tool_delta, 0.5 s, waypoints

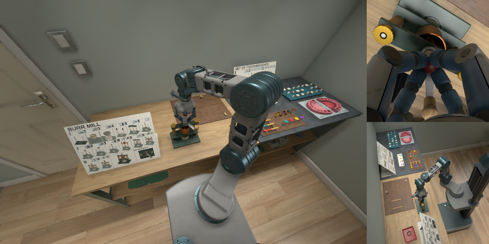R 9 540 472, 0 100 0, 100 0 -1, 13, tips 0 -13 157, 16 0 157, 0 19 158, -15 0 157. Base. Head -15 50. Camera 1561, 0 76 64, 100 0 0

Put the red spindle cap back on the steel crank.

R499501476500499494567t500461499i539500500m500534499r464500500 B500500500
